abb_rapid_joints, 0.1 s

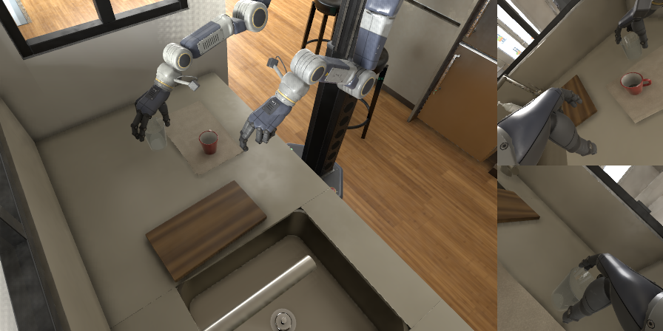R joints -19 51 16 33 -6 -34 -9, 731 -29 1033, 19 6 -98, 95 25 20, 93, tips 15 -7 125, 23 100 125, 6 102 125, -10 40 66, -21 40 60. L joints 20 15 -14 104 7 -77 -4, 521 240 1107, 8 0 -100, -100 0 -8, 83, tips 16 2 125, 24 -96 126, 6 -96 126, -10 -40 66, -22 -39 59. Torso joints 816. Camera 911 728 1795, -36 -49 -79, -82 57 2
T_ROB_R: MoveAbsJ [-18.9,51.2,16.4,32.6,-5.8,-34.4,-8.8], vmax, fine, tool0;
T_ROB_R: g_MoveTo 92.8;
T_ROB_R: Set_thumb [15.2,-6.8,124.6];
T_ROB_R: Set_index [23.3,100.1,125.2];
T_ROB_R: Set_middle [6.1,101.9,125.4];
T_ROB_R: Set_ring [-9.8,39.9,66.3];
T_ROB_R: Set_little [-21.1,39.5,59.5];
T_ROB_L: MoveAbsJ [19.9,15.2,-13.8,104.4,7.1,-77.2,-4.2], vmax, fine, tool0;
T_ROB_L: g_MoveTo 83.2;
T_ROB_L: Set_thumb [15.5,2.4,124.8];
T_ROB_L: Set_index [23.9,-95.6,125.7];
T_ROB_L: Set_middle [6.0,-96.1,125.6];
T_ROB_L: Set_ring [-10.0,-40.3,66.2];
T_ROB_L: Set_little [-21.7,-39.4,59.2];
Set_torso [815.5];

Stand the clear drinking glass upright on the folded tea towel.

T_ROB_R: MoveAbsJ [-18.7,51.1,16.4,31.5,-5.7,-33.1,-8.9], vmax, fine, tool0;
T_ROB_R: g_MoveTo 91.2;
T_ROB_R: Set_thumb [15.2,-6.6,124.6];
T_ROB_R: Set_index [24.3,100.0,125.2];
T_ROB_R: Set_middle [6.0,100.1,125.4];
T_ROB_R: Set_ring [-9.9,39.8,66.2];
T_ROB_R: Set_little [-21.3,39.6,59.4];
T_ROB_L: g_MoveTo 83.5;
T_ROB_L: Set_thumb [15.4,2.4,124.7];
T_ROB_L: Set_index [23.9,-95.8,125.7];
T_ROB_L: Set_ring [-10.0,-40.3,66.3];
T_ROB_L: Set_little [-21.7,-39.5,59.2];
